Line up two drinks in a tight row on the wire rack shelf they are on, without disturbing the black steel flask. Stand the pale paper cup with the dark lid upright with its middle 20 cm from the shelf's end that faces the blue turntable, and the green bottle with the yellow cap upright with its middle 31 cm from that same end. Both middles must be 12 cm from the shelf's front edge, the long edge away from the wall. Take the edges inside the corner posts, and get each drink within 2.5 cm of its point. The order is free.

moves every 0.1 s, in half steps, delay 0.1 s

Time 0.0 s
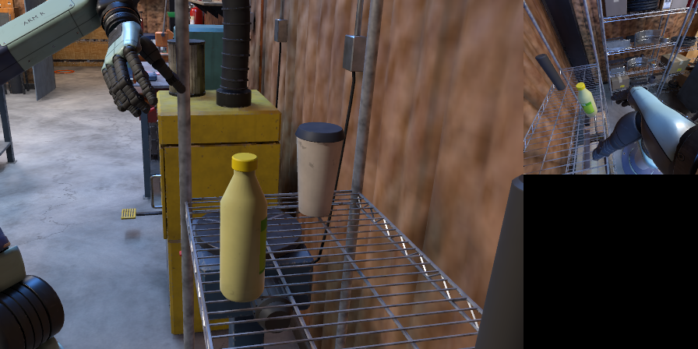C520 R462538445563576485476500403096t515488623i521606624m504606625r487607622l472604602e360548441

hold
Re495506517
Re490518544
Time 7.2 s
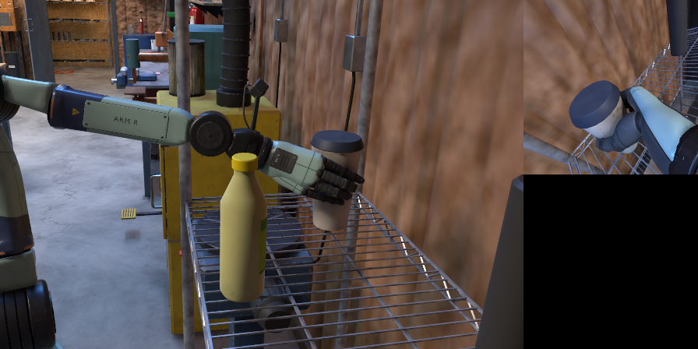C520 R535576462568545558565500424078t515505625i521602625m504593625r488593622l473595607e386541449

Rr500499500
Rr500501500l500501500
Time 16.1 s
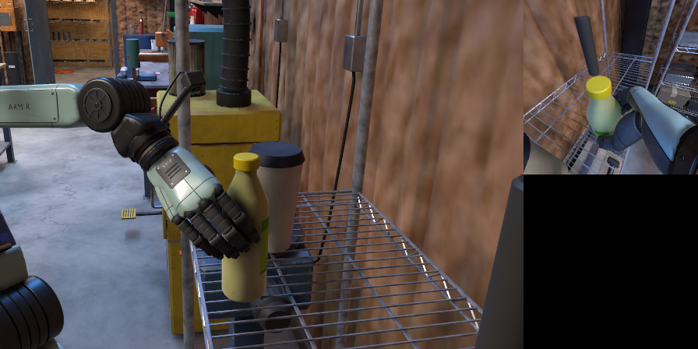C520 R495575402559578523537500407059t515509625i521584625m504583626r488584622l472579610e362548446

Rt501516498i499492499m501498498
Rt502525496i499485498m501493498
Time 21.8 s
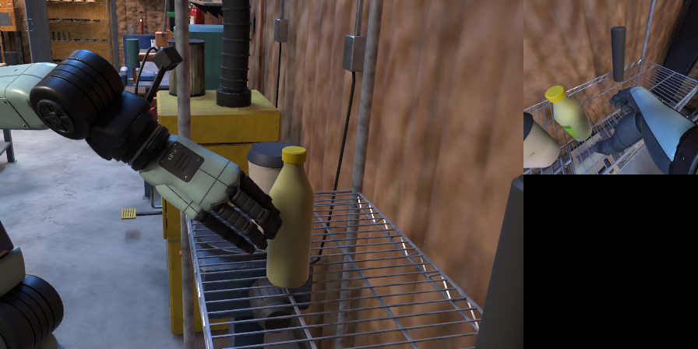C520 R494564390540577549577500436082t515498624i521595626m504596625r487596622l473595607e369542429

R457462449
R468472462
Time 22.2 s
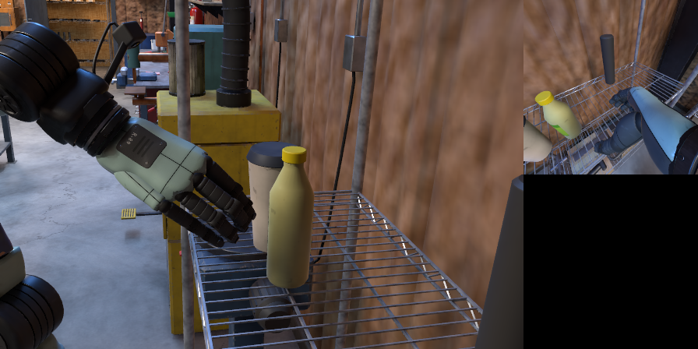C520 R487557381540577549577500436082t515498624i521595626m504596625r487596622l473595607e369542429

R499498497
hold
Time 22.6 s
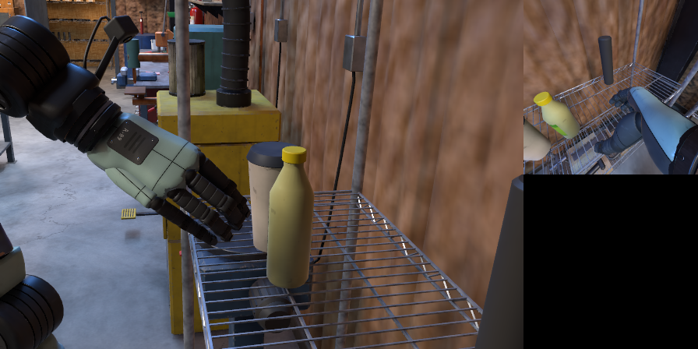C520 R486556380540578549577500436082t515498624i521595626m504596625r487596622l473595607e370542429

hold
hold
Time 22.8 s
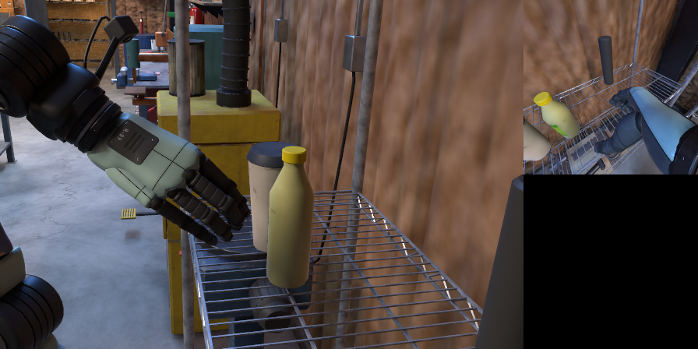C520 R486556380540578549577500436082t515498624i521595626m504596625r487596622l473595607e370542429

hold
hold
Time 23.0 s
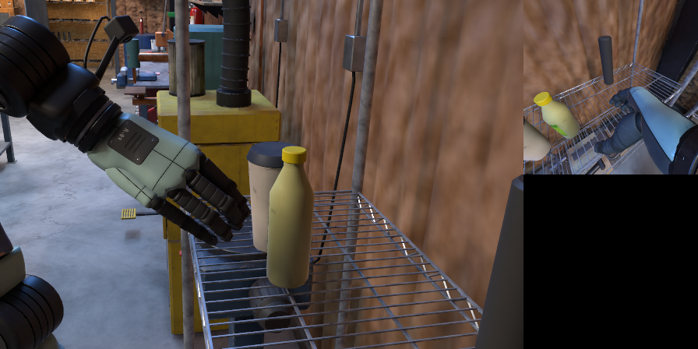C520 R486556380540578549577500436082t515498624i521595626m504596625r487596622l473595607e370542429

hold
hold
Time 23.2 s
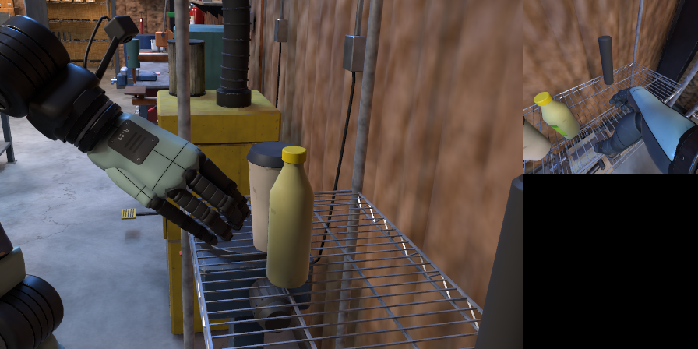C520 R486556380540578549577500436082t515498624i521595626m504596625r487596622l473595607e370542429

done
